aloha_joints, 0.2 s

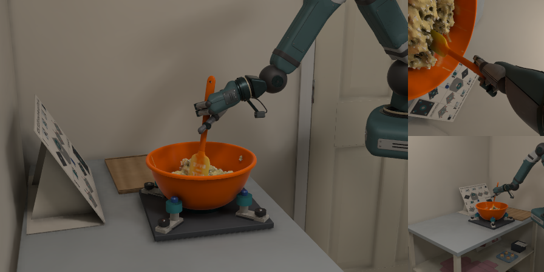R joints -35 26 122 -42 -79, 589 330 260, 94 -7 -33, 6 100 -2, 0, tips 63 97 78, 23 47 57, 6 44 52. Torso joints 712. Base. Camera 30 1611 606, 36 -89 -28, -93 -38 0
[-0.606, 0.451, 2.123, -0.727, -1.377, 0.00, 0.063, 0.097, 0.078, 0.023, 0.047, 0.057, 0.006, 0.044, 0.052, 0.712, 0.000, 0.000, 0.000]

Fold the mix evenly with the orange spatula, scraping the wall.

[-0.628, 0.360, 2.088, -0.571, -1.422, 0.00, 0.064, 0.095, 0.080, 0.023, 0.049, 0.054, 0.005, 0.048, 0.052, 0.712, 0.000, 0.000, 0.000]
